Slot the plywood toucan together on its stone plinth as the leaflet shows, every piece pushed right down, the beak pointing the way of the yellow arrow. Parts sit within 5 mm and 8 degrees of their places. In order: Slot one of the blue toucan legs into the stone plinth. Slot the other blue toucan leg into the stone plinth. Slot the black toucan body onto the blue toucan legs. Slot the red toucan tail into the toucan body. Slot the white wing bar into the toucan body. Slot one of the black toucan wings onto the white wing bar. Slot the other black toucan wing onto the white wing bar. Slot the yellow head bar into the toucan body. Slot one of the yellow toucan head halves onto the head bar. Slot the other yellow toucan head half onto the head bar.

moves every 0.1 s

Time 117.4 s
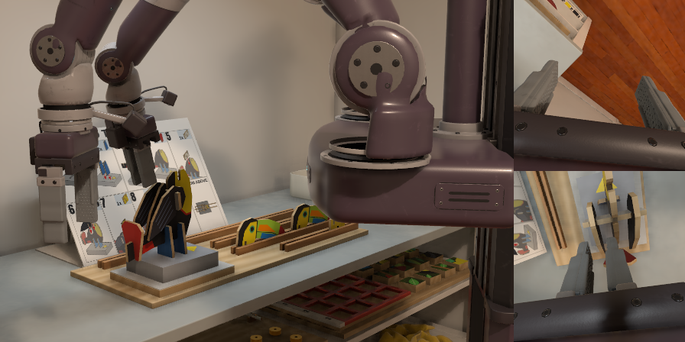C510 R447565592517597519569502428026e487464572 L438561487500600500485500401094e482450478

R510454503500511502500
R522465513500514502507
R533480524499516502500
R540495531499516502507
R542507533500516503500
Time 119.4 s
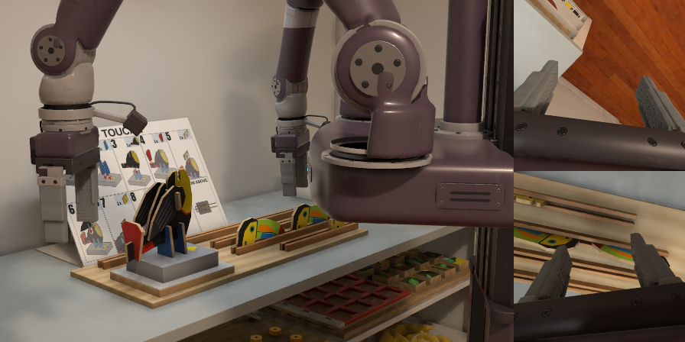C510 R523585651506600501460503408072e528465618 L438561488500600500485500401094e482450478

R540520532501517503500
R540520532501516503500
R539520531500516502500
R537519530500516502500
R531516524501513502500
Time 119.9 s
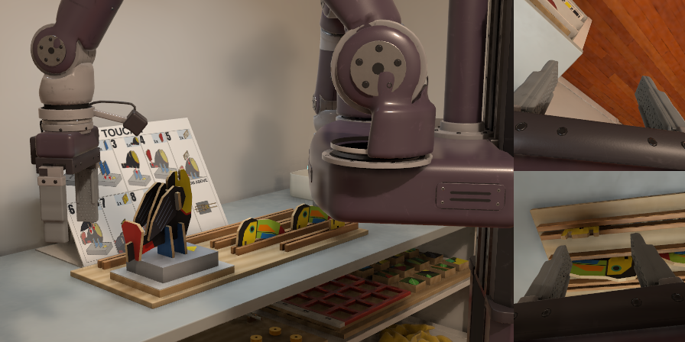C510 R542596668501600499435500424072e543478629 L438561488500600500485500401094e482450478

R523511517501509502500
R513505509
R505501502501502500500
hold
hold
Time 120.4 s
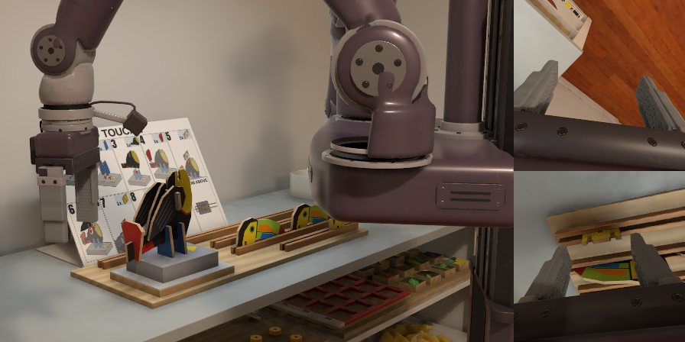C510 R547598671500600500430500428072e547483632 L438561487500600500485500401094e482450478

hold
hold
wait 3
R499506498
R497514498
R498519499
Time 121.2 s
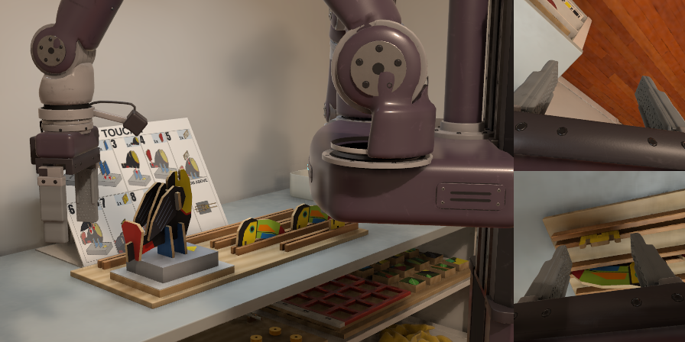C510 R546601671500600500430500428072e547485633 L438561487500600500485500401094e482450478

R499519499500500499500
R500518499
R501514499
R501507499
hold
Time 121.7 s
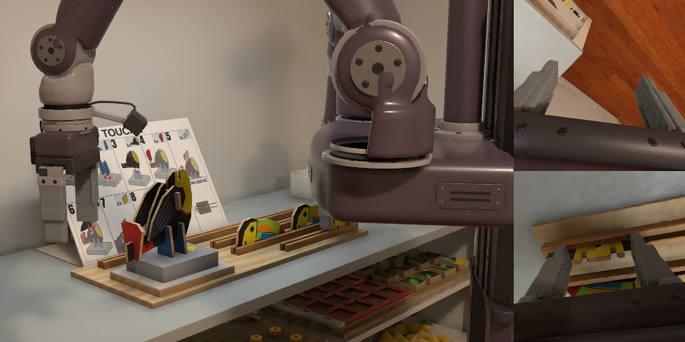C510 R546610671501600499430500428072e546492634 L438561488500600500485500401094e482450478

hold
R501499499500500500460
R501499499500500500460
R501499499500500501460
R500499499500500501490
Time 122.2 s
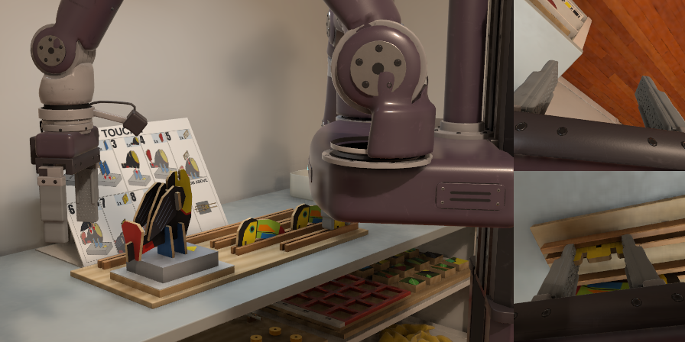C510 R546610671500600499430500428053e547492634 L438561488500600500485500401094e482450478

R500499499500500500490
R500499499500500500490
hold
R501499499
hold
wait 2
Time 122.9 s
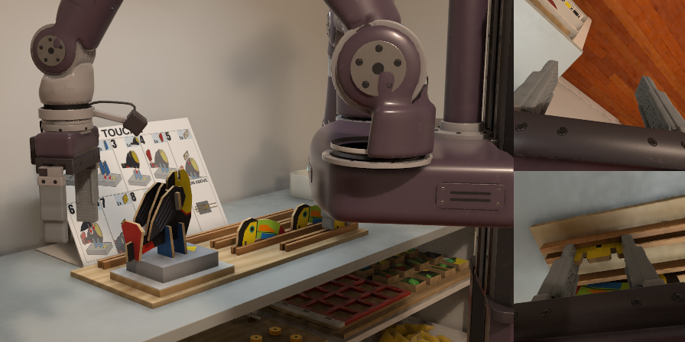C510 R546610671500600499430500428053e547493634 L438561488500600500485500401094e482450478

R500486498
R497473496500501500500
R488465489500506500500
R478464480501512500500
R471465474501517500500
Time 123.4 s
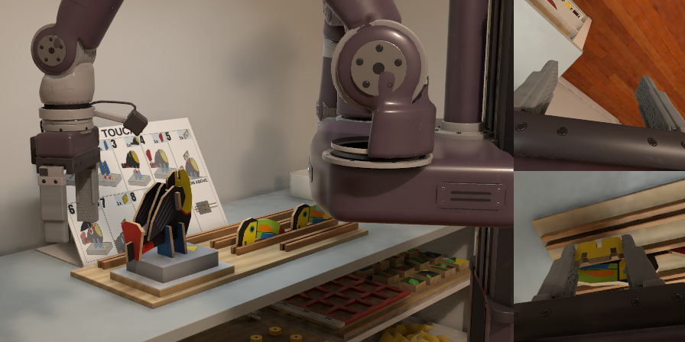C510 R541597667500600501424501435053e543480630 L438561488500600500485500401094e482450478

R468468470500518500500
R466471469500519500500
R465472468500519501500
R465473468500519501500
R465475467500519501500
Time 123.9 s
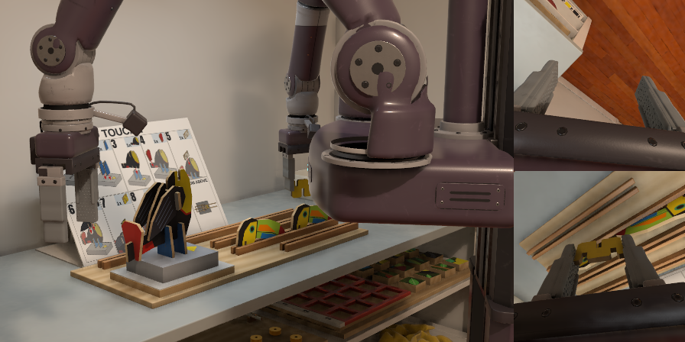C510 R523582652501600503407502464053e532463617 L438561488500600500485500401094e482450478

R464475467500519501500
R464476467500519501500
R464476467500519501500
R464476466500520501500
R464475466500520500500
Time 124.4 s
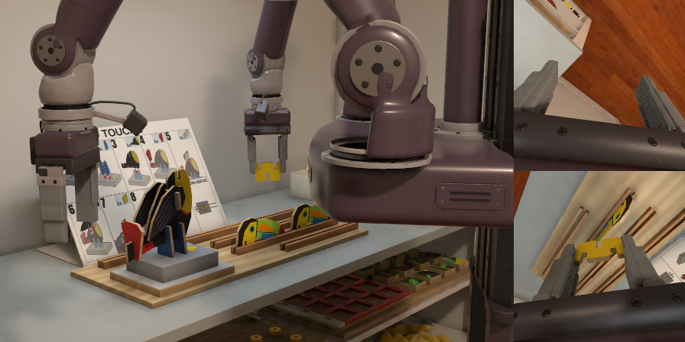C510 R503569635502600504400502499053e522452602 L438561488500600500485500401094e482450478

R464475467500519500500
R464476467500519501500
R464476467500519501500
R464477466500519501500
R463478466500519501500
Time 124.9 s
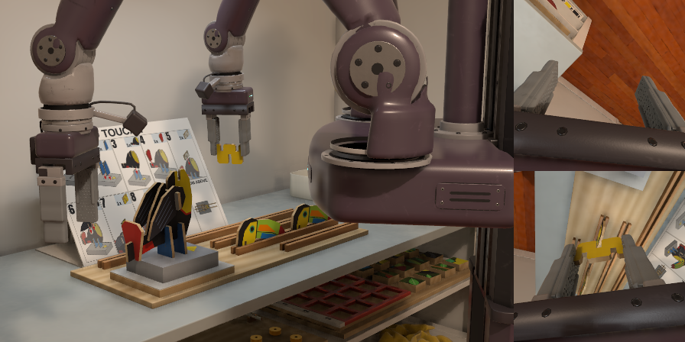C510 R484557619504600505406502533053e516446588 L438561487500600500485500401094e482450478

R462480466500519501500
R462482465500519500500
R463489466500518500500
R465496468501517501500
R476507477501514501500
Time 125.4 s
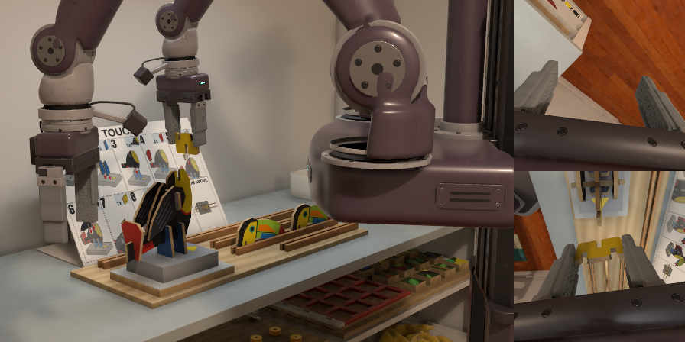C510 R464550602506600505421501562053e508446579 L438561487500600500485500401094e482450478

R487513487500510501500
R495510495499506501500
hold
hold
hold
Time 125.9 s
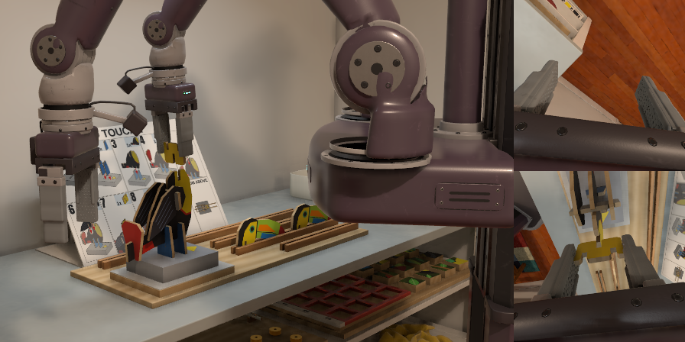C510 R460554599506600504428501570053e504449578 L438561487500600500485500401094e482450478

hold
R502500499501499501500
R503500499
R503500499501500501500
R502501499
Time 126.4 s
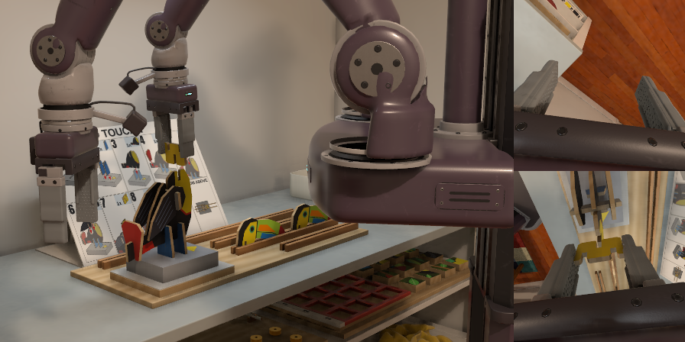C510 R461555599505600506428500569053e505448578 L438561487500600500485500401094e482450478

R501503500
R501505500
R501505500
R501504500
R501504500
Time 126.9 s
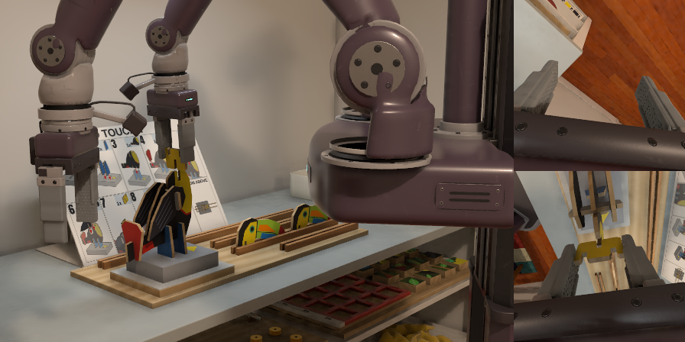C510 R461557599505600506428499569053e504450578 L438561487500600500485500401094e482450478

R502505500
R502505500
R501505500
R501505500
R501505500
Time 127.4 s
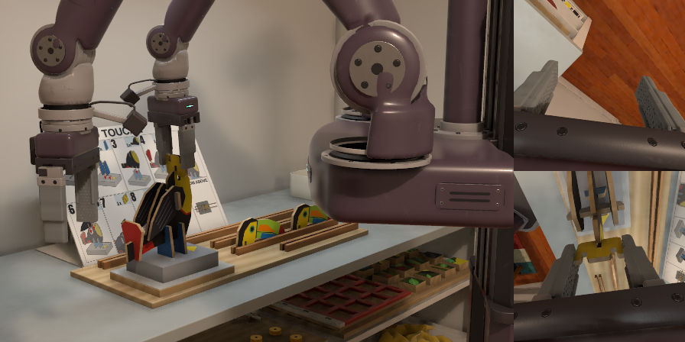C510 R461560599505600506428500569053e502451579 L438561487500600500485500401094e482450478

R502505500
R501505500
R501505500
R501504499
R502504499
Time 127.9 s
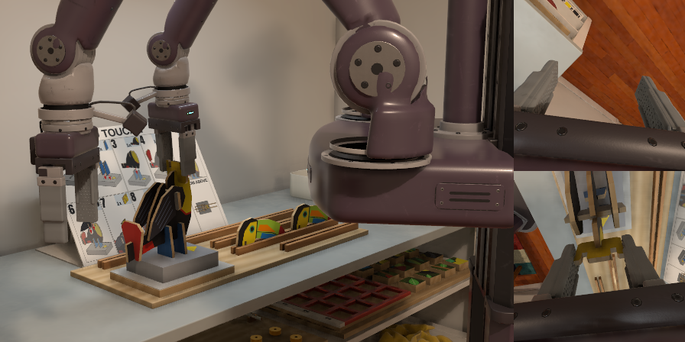C510 R461563599505600506428499569053e501453579 L438561487500600500485500401094e482450478

R502505500
R501505500
R501505500
R501505500
R501505500
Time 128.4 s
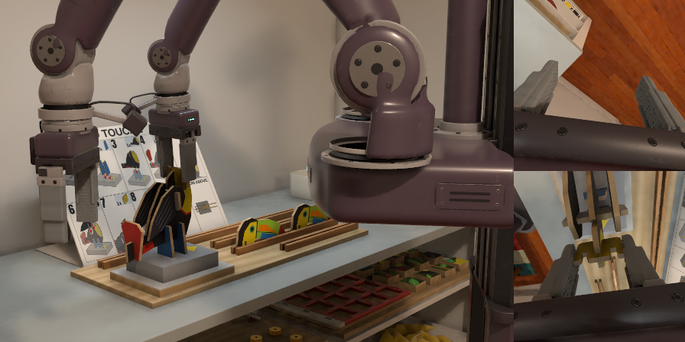C510 R462567600505600506428500569053e499455580 L438561487500600500485500401094e482450478

R501504500
R501504500
hold
R501503499
hold
hold
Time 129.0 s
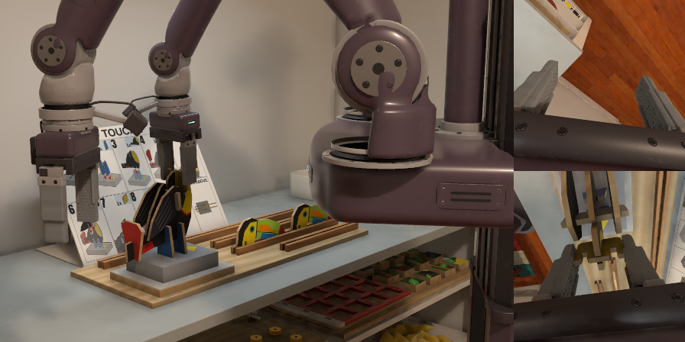C510 R462568600505600506428499569053e499455580 L438561487500600500485500401094e482450478

R501502499500500500513
hold
hold
R501498500
hold
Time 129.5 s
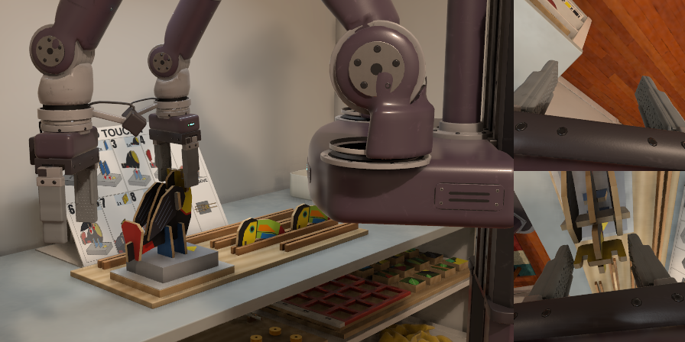C510 R462568600505600506428499569066e499456580 L438561487500600500485500401094e482450478

hold
hold
hold
R500487499
R501475499500500500496
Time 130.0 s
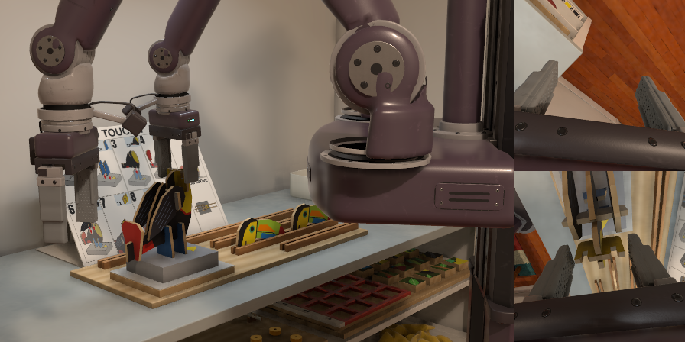C510 R461565600504600506428499569063e500455580 L438561487500600500485500401094e482450478

R504470503
R509474511499500500491
R515489523
R521506533499500500490
R523519537499500501500
